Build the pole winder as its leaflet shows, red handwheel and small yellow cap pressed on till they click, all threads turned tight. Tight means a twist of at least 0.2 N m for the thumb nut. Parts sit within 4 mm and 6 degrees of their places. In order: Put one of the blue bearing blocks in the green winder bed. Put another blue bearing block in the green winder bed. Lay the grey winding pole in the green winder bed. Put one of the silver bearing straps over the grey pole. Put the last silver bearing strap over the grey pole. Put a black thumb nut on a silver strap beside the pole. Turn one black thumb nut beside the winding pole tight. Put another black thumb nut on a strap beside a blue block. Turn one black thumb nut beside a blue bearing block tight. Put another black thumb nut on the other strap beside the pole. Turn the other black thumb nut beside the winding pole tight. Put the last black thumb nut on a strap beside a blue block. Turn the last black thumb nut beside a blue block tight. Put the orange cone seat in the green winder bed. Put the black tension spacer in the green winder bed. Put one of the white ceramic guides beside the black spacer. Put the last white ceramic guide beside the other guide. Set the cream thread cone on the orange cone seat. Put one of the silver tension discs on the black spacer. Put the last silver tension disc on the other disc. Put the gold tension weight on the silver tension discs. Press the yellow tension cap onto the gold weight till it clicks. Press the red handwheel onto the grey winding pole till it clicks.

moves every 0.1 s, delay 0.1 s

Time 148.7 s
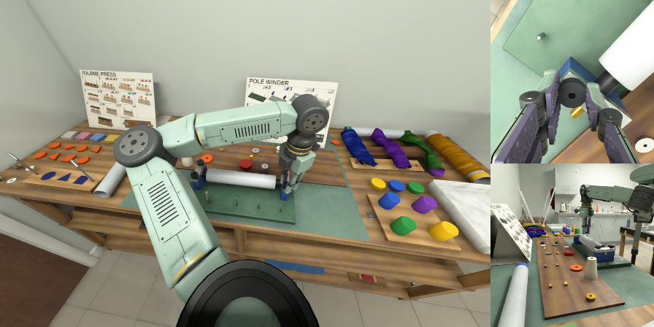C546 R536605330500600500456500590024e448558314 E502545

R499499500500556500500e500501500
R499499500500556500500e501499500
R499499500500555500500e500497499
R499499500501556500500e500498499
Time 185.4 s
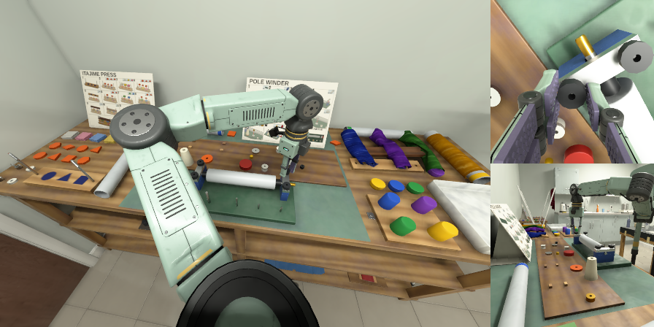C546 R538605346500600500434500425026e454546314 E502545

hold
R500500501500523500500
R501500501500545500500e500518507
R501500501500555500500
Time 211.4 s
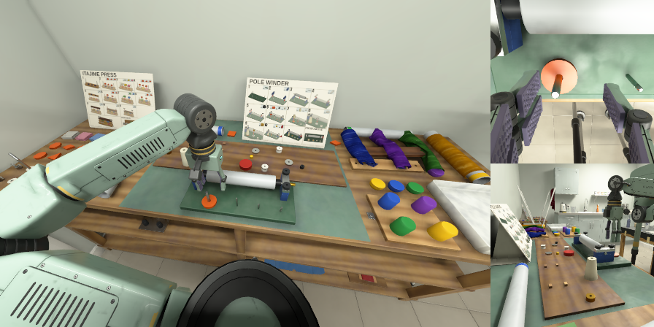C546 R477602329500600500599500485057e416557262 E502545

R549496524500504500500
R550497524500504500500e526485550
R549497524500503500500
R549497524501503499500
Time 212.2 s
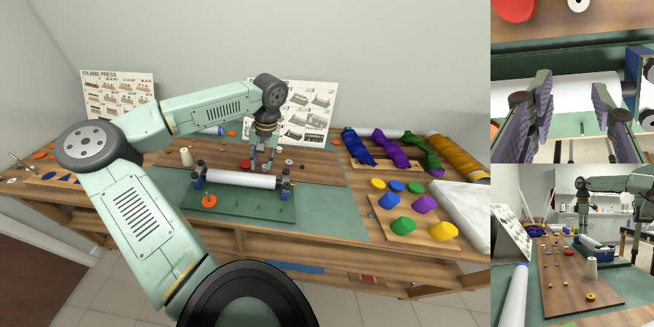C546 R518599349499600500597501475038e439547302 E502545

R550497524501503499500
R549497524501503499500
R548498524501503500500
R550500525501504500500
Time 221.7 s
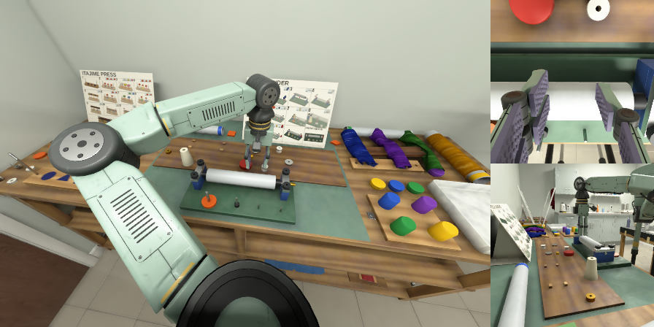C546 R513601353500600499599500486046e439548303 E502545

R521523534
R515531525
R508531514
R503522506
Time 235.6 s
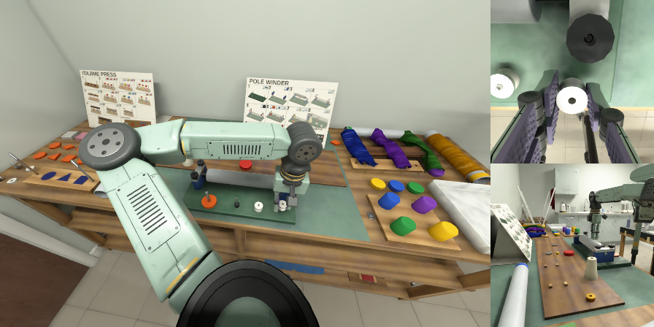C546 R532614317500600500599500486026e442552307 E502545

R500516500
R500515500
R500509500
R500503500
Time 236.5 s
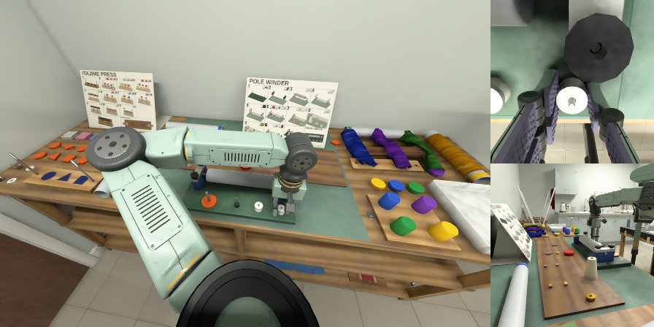C546 R532621317500600500599500486026e442555308 E502545

hold
hold
hold
R500494500
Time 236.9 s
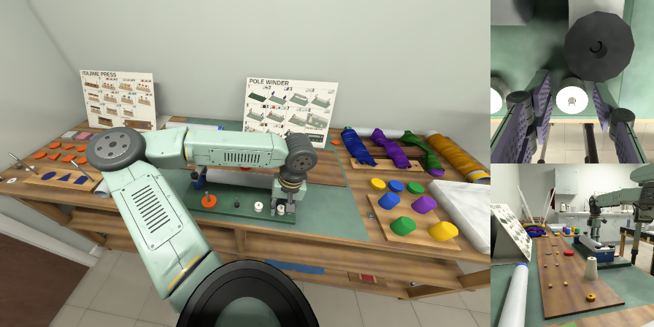C546 R532621317500600500599500486040e442555308 E502545

R500484500
R498471501
R495460503
R487458509500498500518
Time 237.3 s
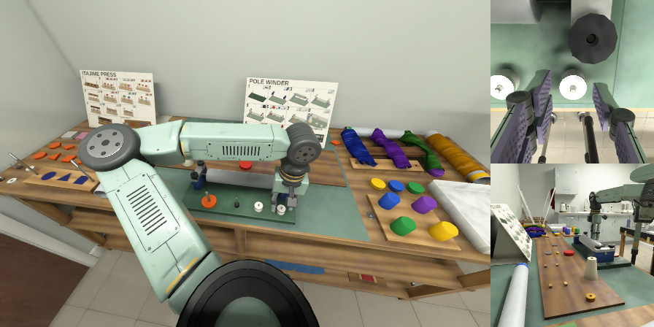C546 R531612317500600500599500486040e442552307 E502545

R475463517500496500500
R464475524500494500500
R457488528500493500500e477505473
R454497530499492500500e477508473
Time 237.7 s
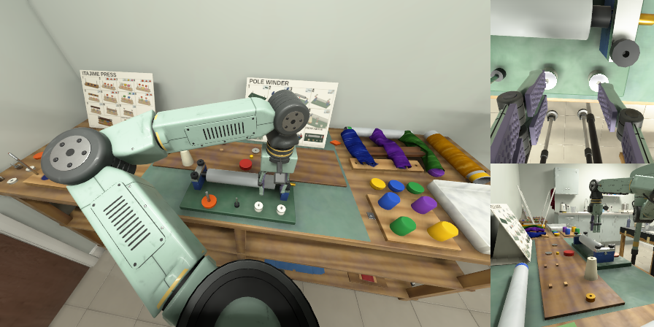C546 R520599325501600500600500492055e436549299 E502545

R454499530500493500500
R454500531500493501500
R455500530500493501500
R454500531500492501500
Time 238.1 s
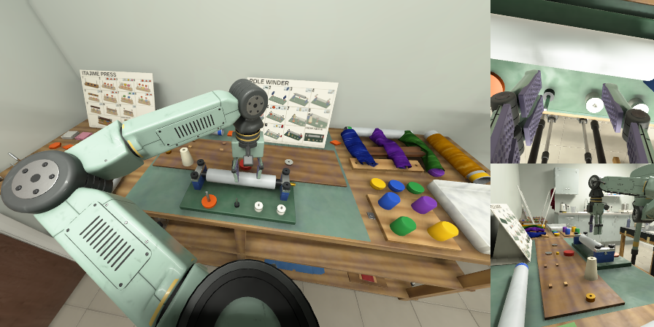C546 R501598337501600499600499502058e427553289 E502545

R454500529501493501500
R454500530501493501500e495493486
R455500530501493501500e498485487
R454500530500493501500e499490492
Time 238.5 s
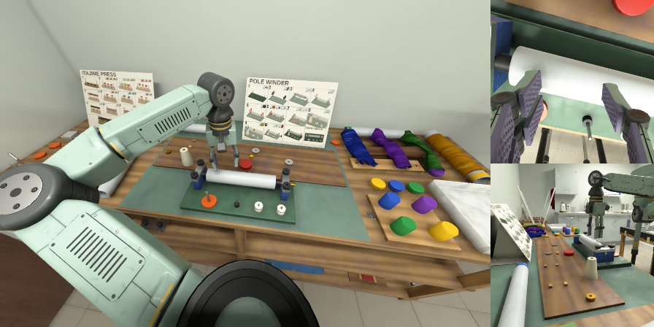C546 R485598348501600500599499511058e424555283 E502545

R453500530500493500500e499500498
R455500530501493500500e500503502
R456500530501493501500
R456500529501493501500
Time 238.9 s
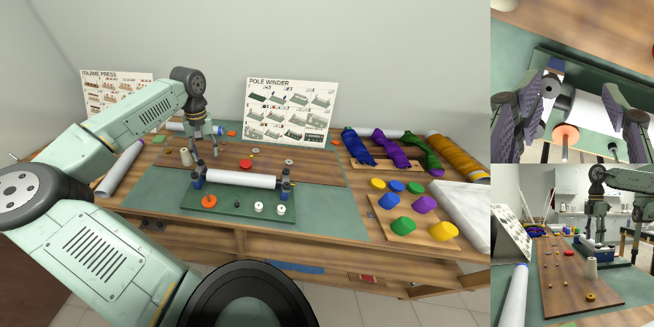C546 R463598362501600500597499522058e424553282 E502545

R455500530501493501500
R457500529501493501500
R458501529500493501500
R467505523500494501500
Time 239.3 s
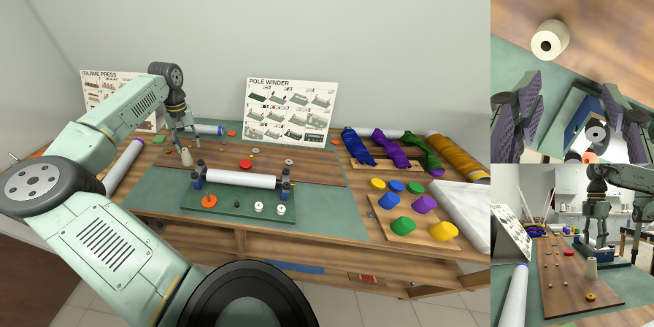C546 R444598374501600500595499532058e425554286 E502545

R480511514501495501500
R492511507
R497507503
hold
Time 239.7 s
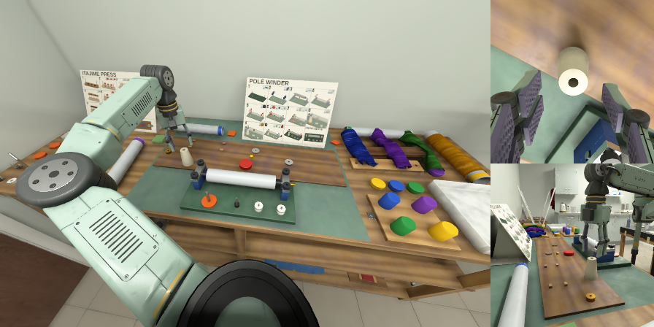C546 R437601379501600500593500537058e427556290 E502545

hold
hold
R501506500
R502513500
R501518499
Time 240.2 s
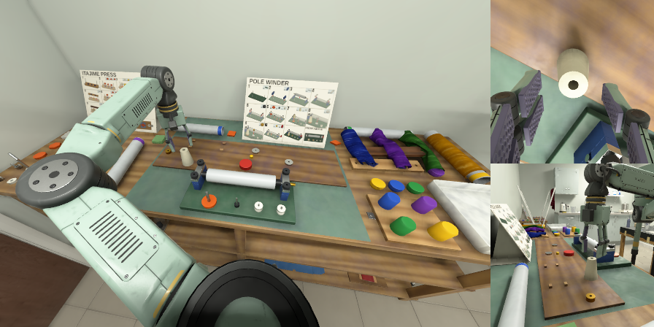C546 R436602379500600500593500537058e427557290 E502545

R500518500
R500517500
R500514500
R500508500
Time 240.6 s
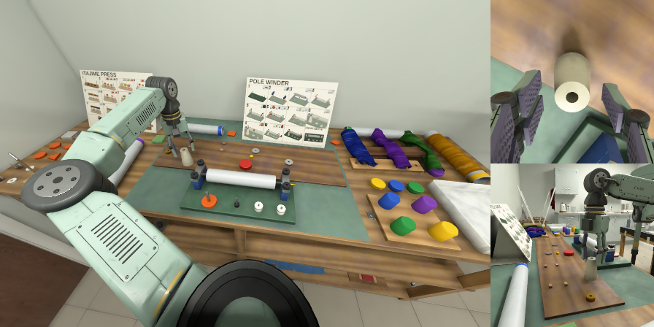C546 R437610379500600500593500537058e426560290 E502545

R500502500
hold
hold
R500500500500500500460
R500500500500500500460
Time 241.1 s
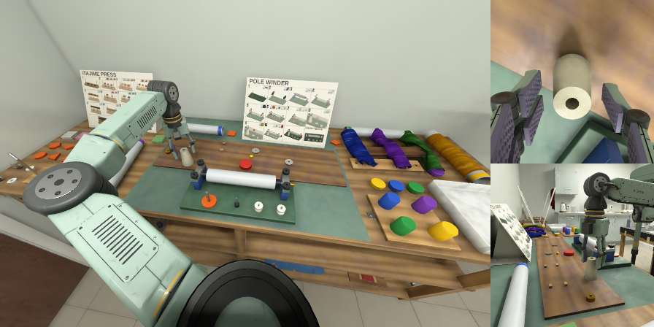C546 R437612379500600500593500537058e426561290 E502545

R500500500500500500460
R500500500500500500460
R500500500500500500460
R500500500500500500461
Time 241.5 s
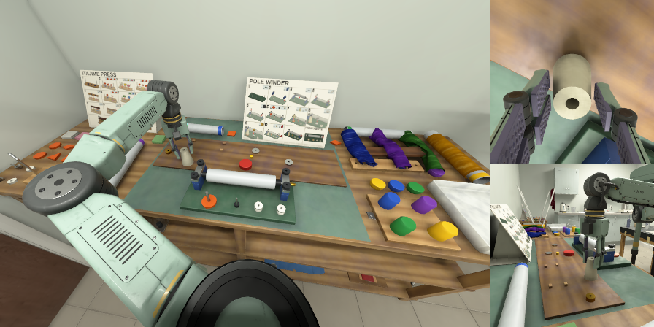C546 R437612379500600500593500537039e426561290 E502545

hold
hold
R500498500
R500490500
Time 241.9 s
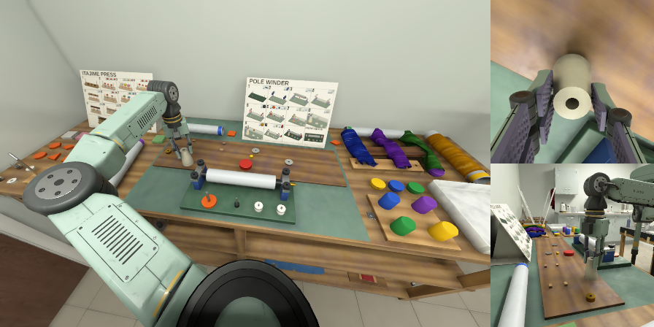C546 R437612379500600500593500537036e426561290 E502545

R501479499
R503467496
R505460491
R510457483500503500500
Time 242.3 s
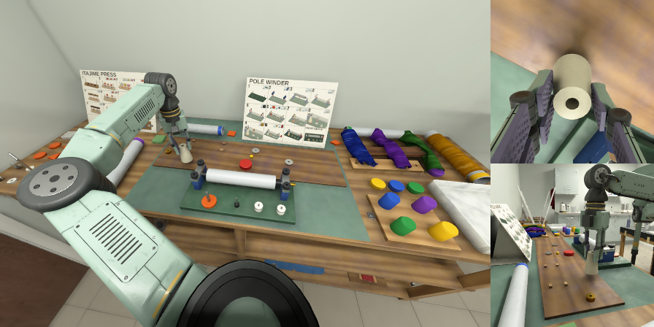C546 R437604378500600500593500537036e426557289 E502545

R516462474499506500500
R521471466499510500500
R524481461499512500500
R526490457499513499500
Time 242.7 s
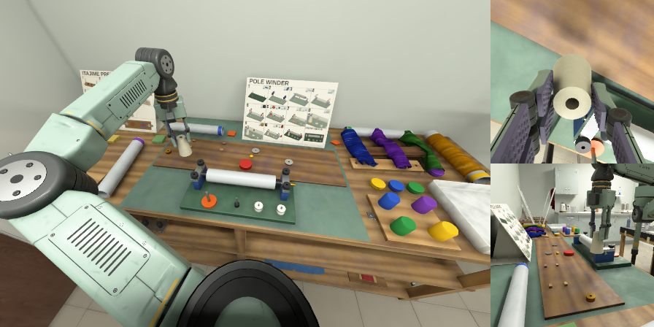C546 R442589371500600501595500532036e425549283 E502545

R526495456499513499500
R526497456499512499500
R527497456499512499500
R527497456499511499500
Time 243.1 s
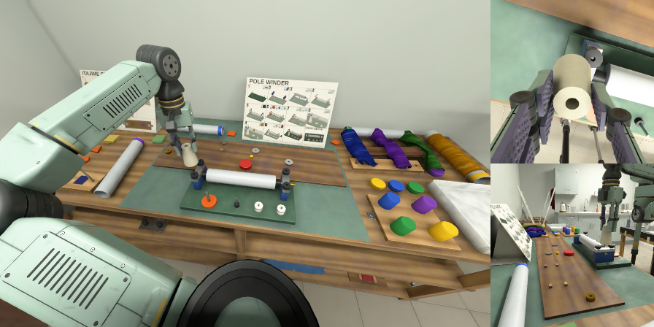C546 R454585350499600501599501512036e420548270 E502545

R527498456499511499500e494500476
R525499459499511499500e495500477
R523501463499511499500
R516506474499509499500
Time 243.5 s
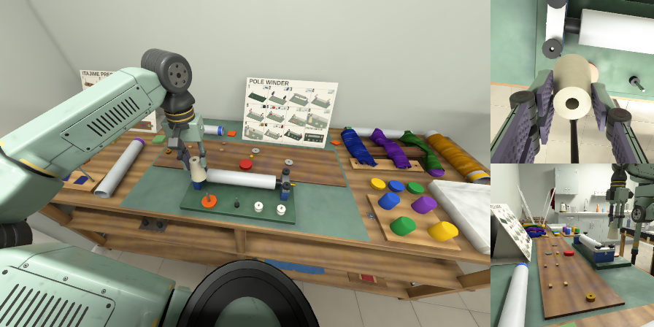C546 R465584333500600501600500496036e418548260 E502545

R508511486499506500500
R503509495
R502504499
R501500500500501499500
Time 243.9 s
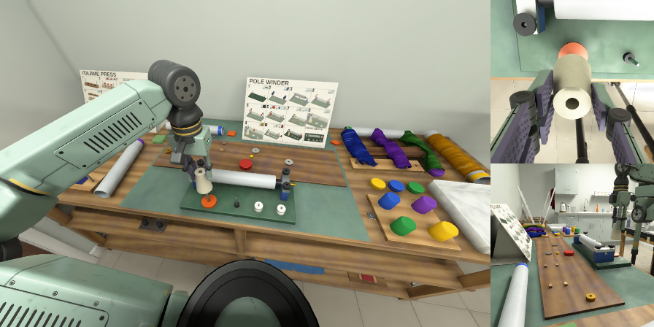C546 R470587325500600500599500487036e417551256 E502545

R500500500
hold
hold
hold
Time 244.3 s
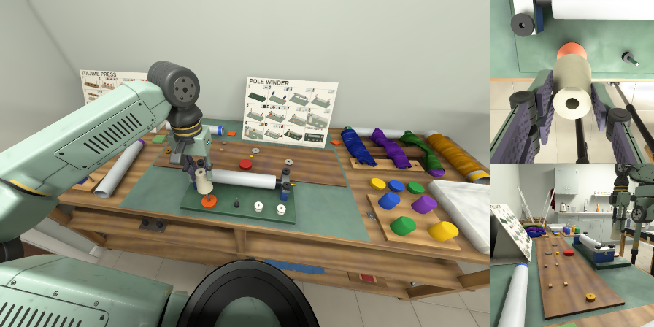C546 R470587325501600500599499486036e416551257 E502545

R500508501
R500515501
R500516501
R500512500
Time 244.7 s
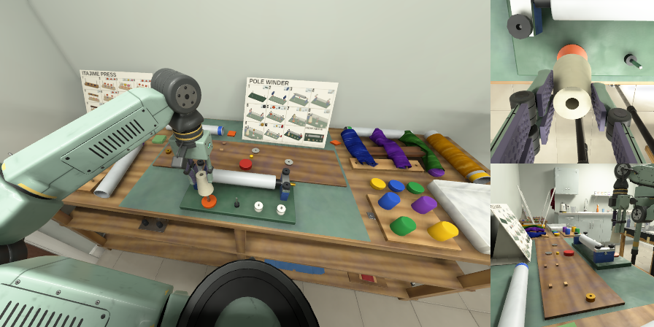C546 R470591326500600500599500486036e416553257 E502545

R500510499
R500511500
R500513500
R500516500
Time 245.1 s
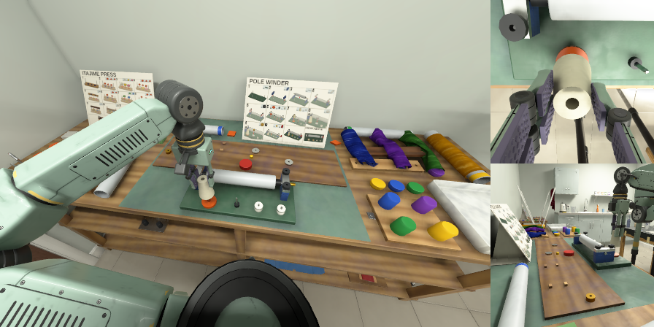C546 R470596326500600500599500486036e415556256 E502545

R500518500
R500519500
R500517500
R500514500
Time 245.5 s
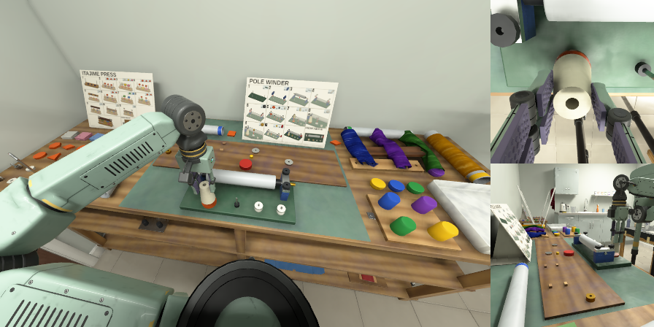C546 R470603326500600500599500486036e414560256 E502545

R500508500
hold
R500501500
hold
R500501500500500500514
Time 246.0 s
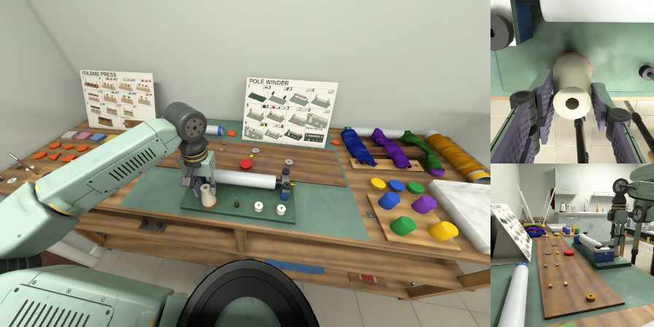C546 R470606326500600500599500486036e414562256 E502545

hold
hold
hold
R500498500
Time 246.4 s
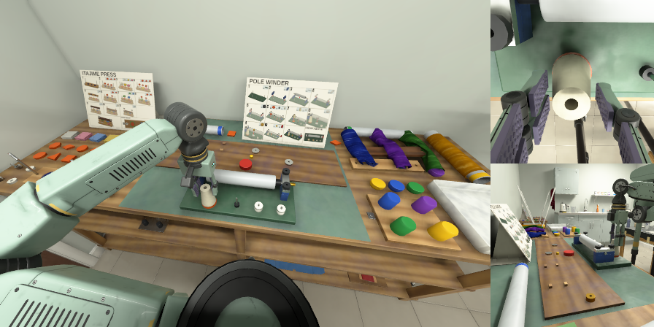C546 R470606326500600500599500486050e414562256 E502545

R500489500e502490499
R501478501500500500504
R506470509
R512470520
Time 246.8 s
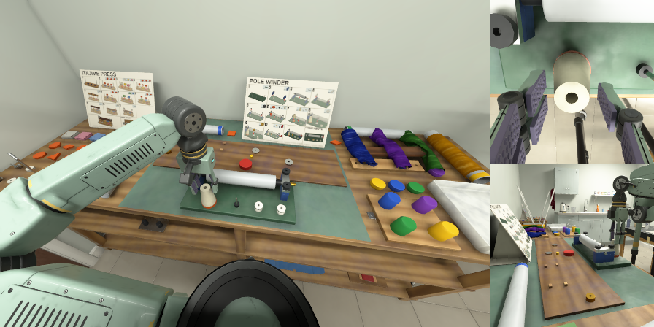C546 R470602326500600500599500486050e415558256 E502545

R520486533
R526503542
R528514546
R528515546
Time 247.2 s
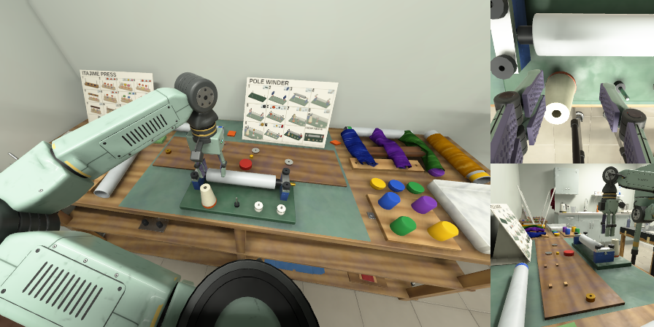C545 R477595338500600500599500486054e419553271 E502545

R529515547
R529515547
R529515547
R529515547
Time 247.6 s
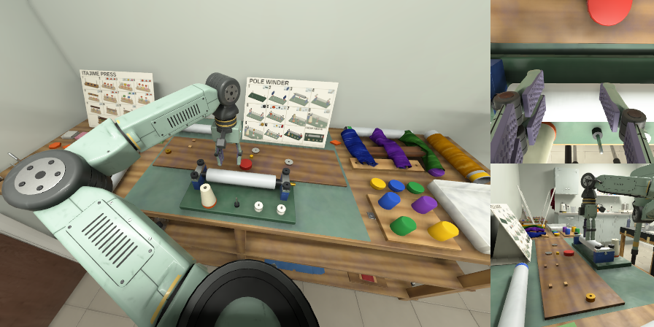C546 R489601357500600499599499486054e429553291 E502545

R528515546
R528515546
R528516546
R528516546
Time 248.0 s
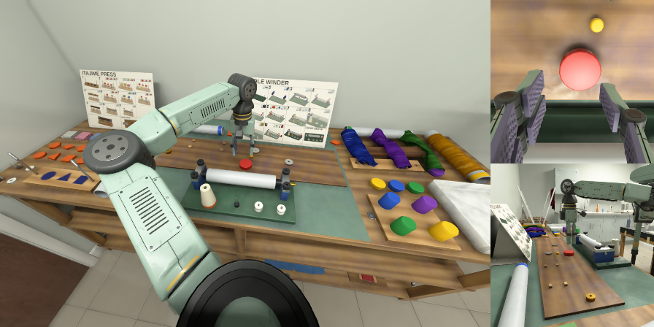C546 R499606374500600499599499486054e442556309 E502545

R527515545
R525515541
R517518528
R509519515
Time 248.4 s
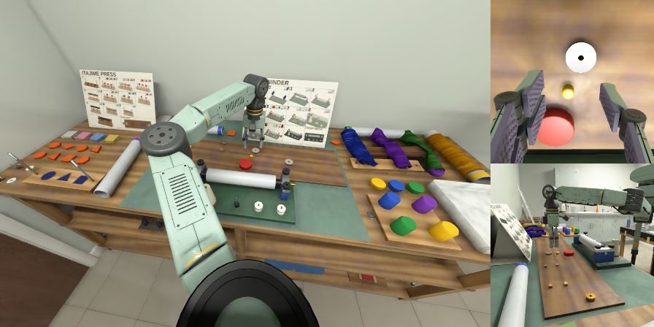C546 R512613395501600499599499486054e459560322 E502545

R502513506
hold
R500500500
hold
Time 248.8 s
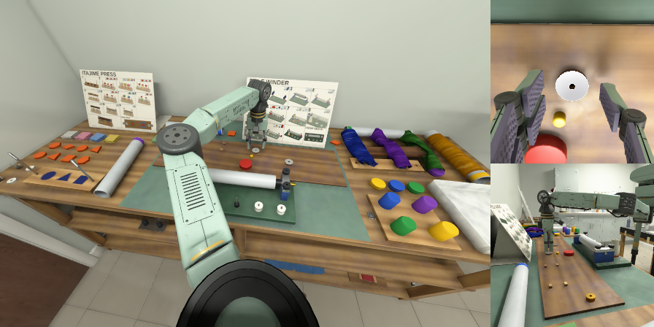C546 R514618399500600500599500486054e463563324 E502545

R500501500
R499506499
R499512498
R500514498
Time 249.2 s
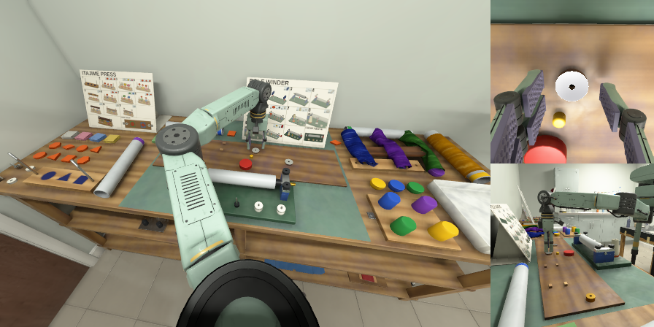C546 R514618399500600500599500486054e462563324 E502545

R500512499
R500507500
hold
hold
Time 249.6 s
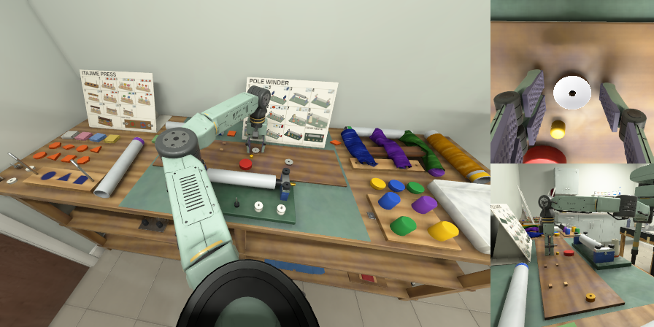C546 R514623398500600500599500486054e461565324 E502545

hold
R500500500500500501460
R500500500500500501460
R500500500500500500460
R500500500500500500460
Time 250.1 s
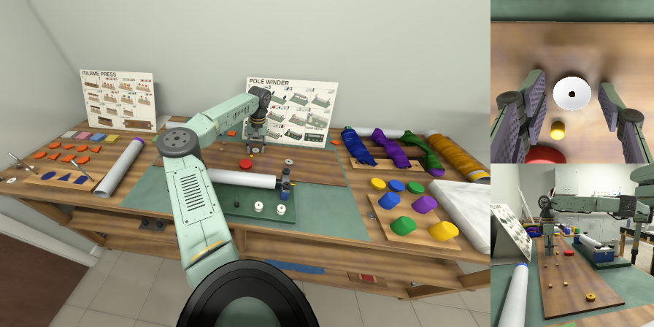C546 R514624398500600500599500486051e462565324 E502545

R500500500500500500460
hold
hold
hold
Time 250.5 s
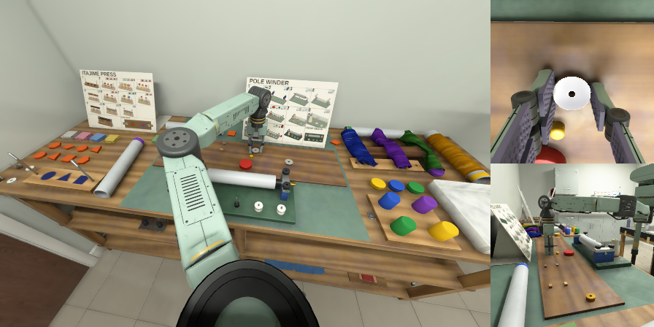C546 R514624398500600500599500486034e462565324 E502545

R499494499
R499483499
R498472492
R496464481
